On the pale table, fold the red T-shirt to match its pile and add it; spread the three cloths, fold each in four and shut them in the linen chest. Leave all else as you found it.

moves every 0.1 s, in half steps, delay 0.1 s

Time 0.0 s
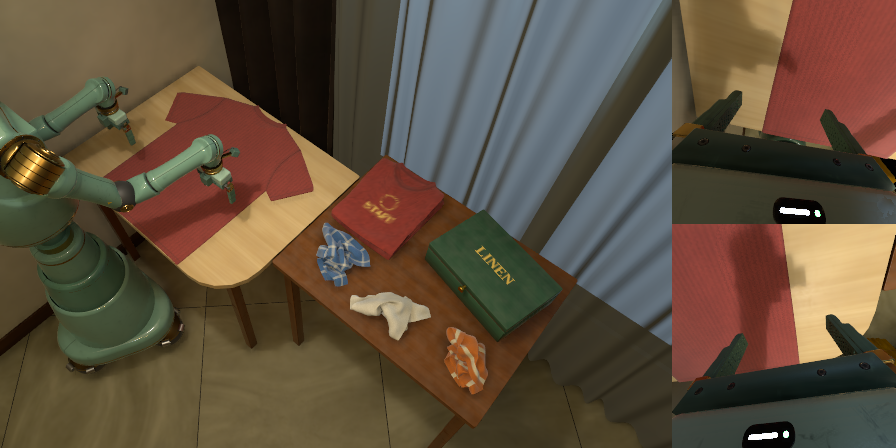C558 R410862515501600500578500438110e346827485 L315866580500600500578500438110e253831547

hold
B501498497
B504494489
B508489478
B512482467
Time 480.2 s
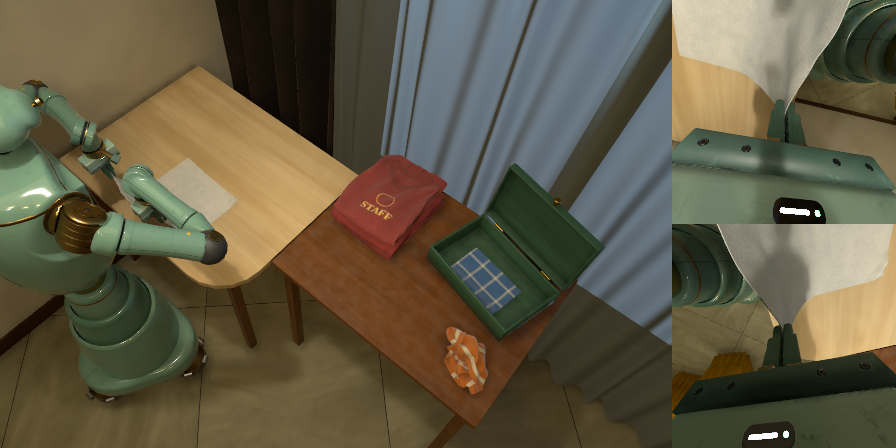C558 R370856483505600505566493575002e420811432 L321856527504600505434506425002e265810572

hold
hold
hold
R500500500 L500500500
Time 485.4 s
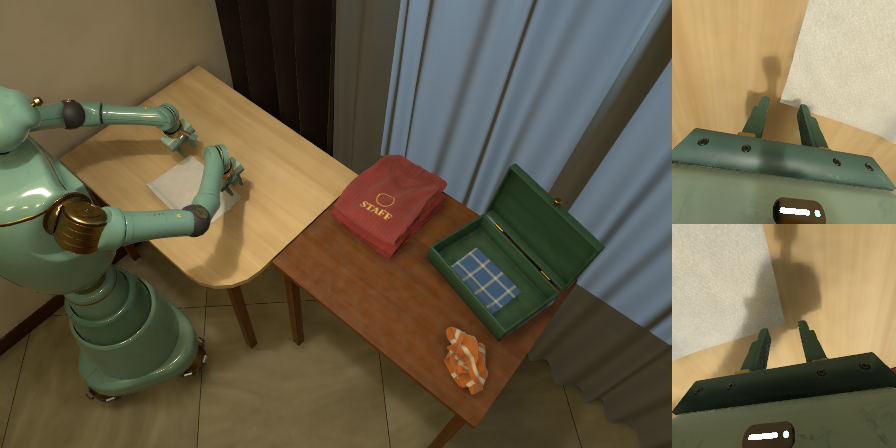C558 R418887537514598515565480573040e404819459 L369887582514598515435521427040e293818559

L500492500
hold
hold
R490500494498500502508 L495500486498500502508
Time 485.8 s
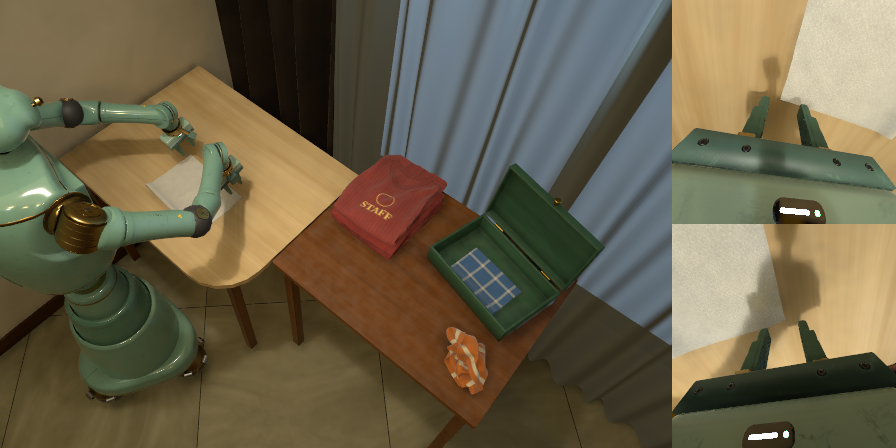C558 R417885537514598515565480573040e405818458 L369886582514598515435521427040e292818560

R477502489496500504526 L491500472494500504526
R463506482492500508500 L484504459490500508500
R453508480488498511519 L481508447488500511519
R451512478487500513500 L479512445487500513500
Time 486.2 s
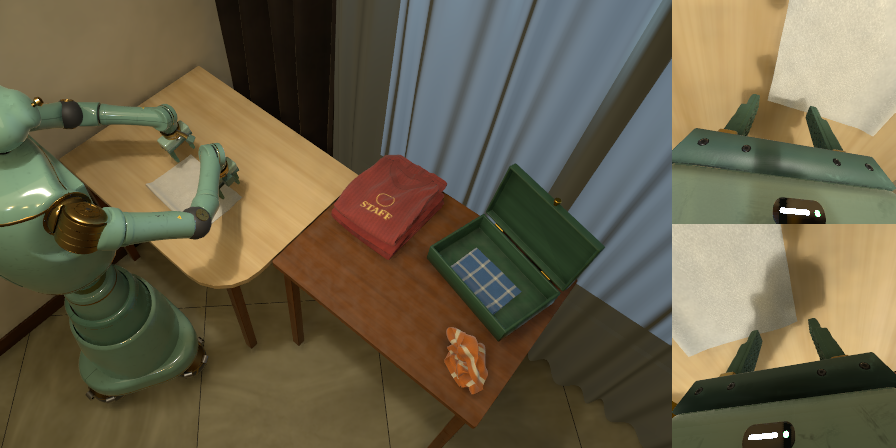C558 R412886534509599511566486574080e405819457 L367886575509599511434514426080e291818560

R453516478487500513513 L480514449487500513513
R455518478488500511500 L482516453488500511500
R459520478492500508507 L482520455490500508507
R463522478496500504500 L482524459
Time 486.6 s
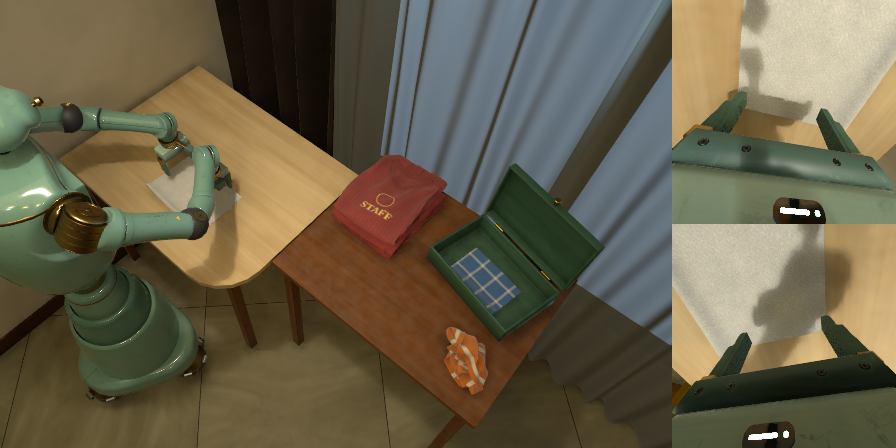C558 R402890530501600502567498575105e403821458 L363890564501600502434502425105e291821558

R467528478498500502505 L482528463498500502505
R475528483 L485528475
R483528489 L491528484
R492524496 L496524492
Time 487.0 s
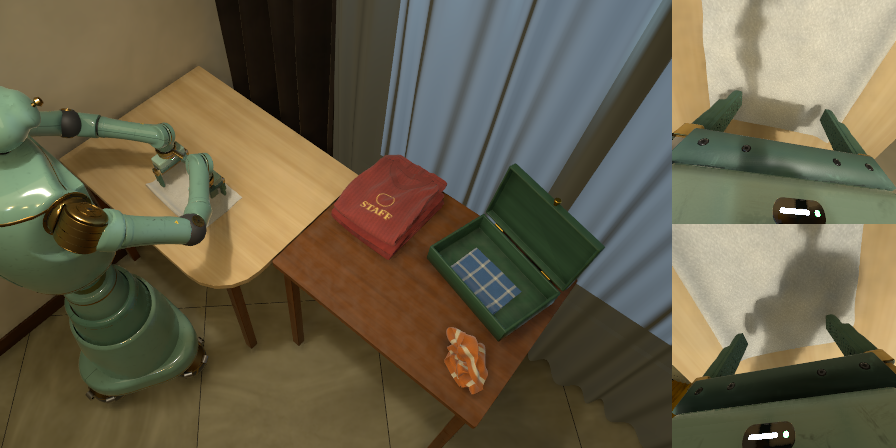C558 R395896526500600501567500575110e401825455 L360896557500600500434500425110e289824555

R498522498 L498520498
R500516498 L500516500
R500508498 L500510498
R500502500
